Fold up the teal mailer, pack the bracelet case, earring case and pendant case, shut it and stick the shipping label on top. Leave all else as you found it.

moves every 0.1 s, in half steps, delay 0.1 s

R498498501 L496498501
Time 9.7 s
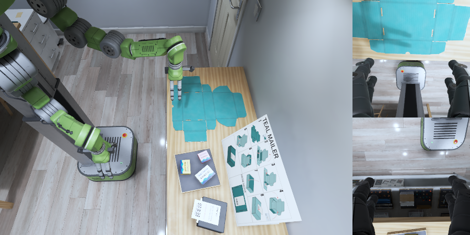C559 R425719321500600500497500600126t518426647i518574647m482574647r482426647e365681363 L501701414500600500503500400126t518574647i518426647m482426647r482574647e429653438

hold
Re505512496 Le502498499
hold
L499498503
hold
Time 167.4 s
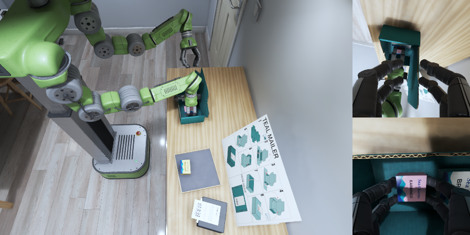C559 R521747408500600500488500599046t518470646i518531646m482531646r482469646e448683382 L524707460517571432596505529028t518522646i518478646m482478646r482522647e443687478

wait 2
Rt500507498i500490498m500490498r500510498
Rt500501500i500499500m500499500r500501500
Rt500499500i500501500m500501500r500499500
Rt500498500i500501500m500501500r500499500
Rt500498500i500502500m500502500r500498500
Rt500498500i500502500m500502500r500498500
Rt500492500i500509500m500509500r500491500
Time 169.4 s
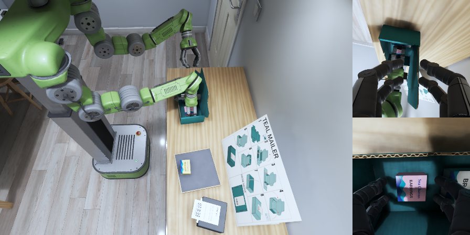C559 R521747408500600500488500599083t518450647i518549646m482549646r482450646e448683381 L524707460517571432596505529028t518522646i518478646m482478646r482522647e443687478

R495404485500494500500e501470496
R493402462500486500500
R491426436498476501500
R491458418499466503500
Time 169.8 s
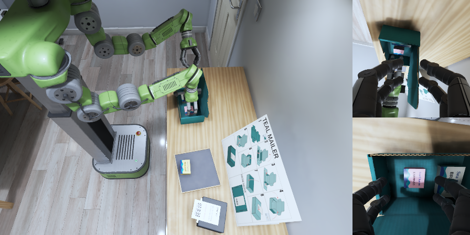C559 R521731405501600500483500599084t518450647i518550646m482550646r482450646e447678380 L524708460517571432596505529028t518522646i518478646m482478646r482522647e443687478

R492482408499462503500
R492492403501460502500
R492494403500460500500
R492494403498460501500
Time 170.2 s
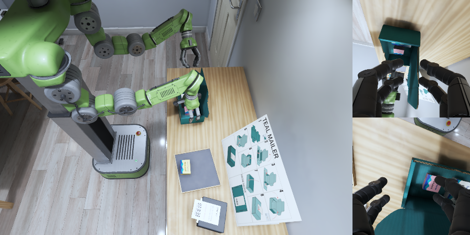C559 R520725390501600500462500593084t518450647i518550646m482550646r482450646e445678373 L524707460517571432596505529028t518522646i518478646m482478646r482522647e443687478

R491494406498462501500
R489494406498462501500
R490496410498460501500
R490498415498460501500
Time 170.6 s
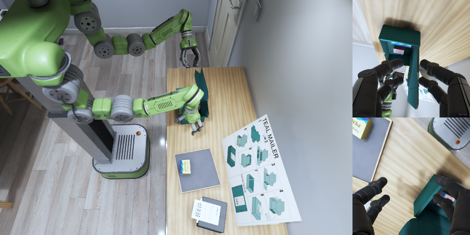C559 R518724367501600500435500576084t518450647i518550646m482550646r482450646e443680365 L524707460517571432596505529028t518522646i518478646m482478646r482522647e443687478

R490502421500462500500
R489504425500462500500
R489506430498460501500
R490506434497460499500
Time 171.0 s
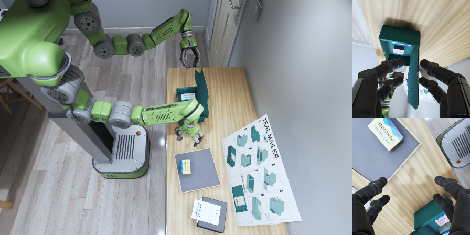C559 R517724353500600501418500557084t518450647i518550646m482550646r482450646e443682359 L524707460517571432596505529028t518522646i518478646m482478646r482522647e443687478

R488508434499462498500
R488508434500462500500
R488508434500460500500
R488508434497460499500
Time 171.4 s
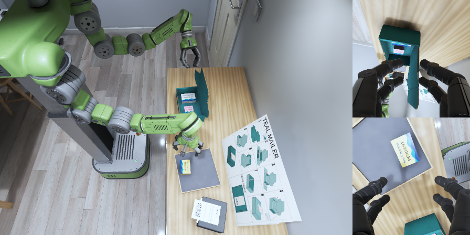C559 R515726337500600501404500529084t518450647i518550646m482550646r482450646e443685354 L524707460517571432596505529028t518522646i518478646m482478646r482522647e443687478

R488518439497464499500
R489534444500468500500
R491536461500476500500
R495520480
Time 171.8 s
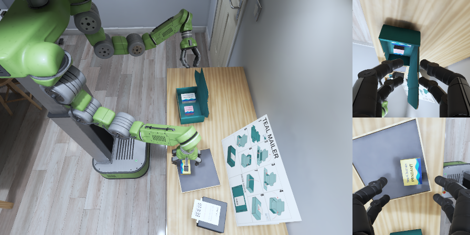C559 R513729325500600500400500505084t518450647i518550646m482550646r482450646e443689349 L524707460517571432596505529028t518522646i518478646m482478646r482522647e443687478

hold
hold
hold
hold
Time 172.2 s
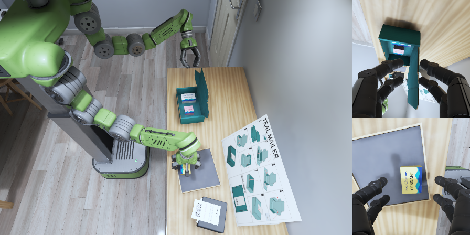C559 R513733321500600501400500497084t518450647i518550646m482550646r482450646e443691348 L524707459517571432596505529028t518522646i518478646m482478646r482522647e443687478

hold
R499500503
hold
hold
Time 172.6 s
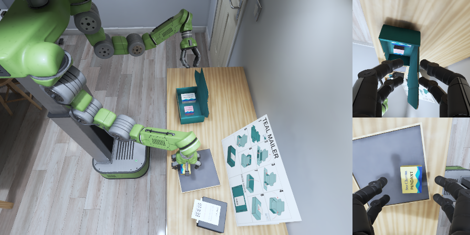C559 R513733322500600500400500498084t518450647i518550646m482550646r482450646e443691348 L524707459517571432596505529028t518522646i518478646m482478646r482522647e443687478

hold
R498524501t500507500i500495500m500495500r500506500
R498550501
R498560501i500495500m500495500
R498550501t500501500i500495500m500495500r500505500
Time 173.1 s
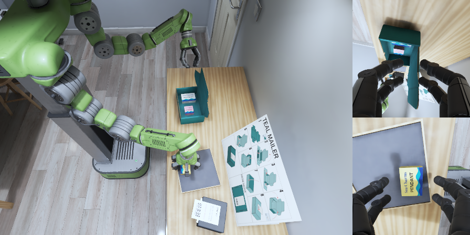C559 R513738322500600501400500498076t518455647i518547646m482547646r482454646e443694348 L524707460517571432596505529028t518522646i518478646m482478646r482522647e443687478

R496528501i500495500m500495500r500505500
R496510501t500502500i500495500m500495500r500505500
Rt500504500i500495500m500495500r500505500
Rt500505500i500495500m500495500r500505500
